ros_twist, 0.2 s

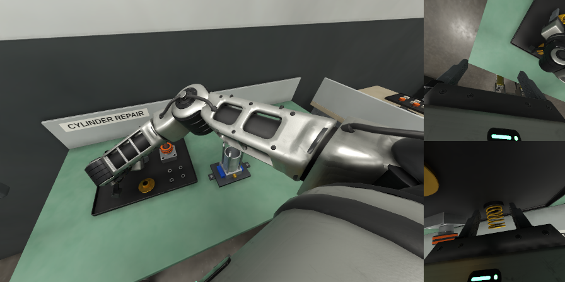R 563 19 22, 65 -27 -71, 38 92 0, 63. L 395 257 253, 0 0 -100, 0 -100 0, 110. Base. Head -33 45. Camera 108 -44 478, 59 -39 -71, -54 -84 0

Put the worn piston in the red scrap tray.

right_twist: {linear: {x: -0.060, y: 0.027, z: 0.079}, angular: {x: 0.00, y: 0.00, z: 0.00}}
right_gripper: {position: 0.063}
left_twist: {linear: {x: 0.000, y: 0.000, z: 0.000}, angular: {x: 0.00, y: 0.00, z: 0.00}}
left_gripper: {position: 0.110}
cmd_vel: {linear: {x: 0.000, y: 0.000}, angular: {z: 0.00}}
head: {pan: 0.00, tilt: 0.00}
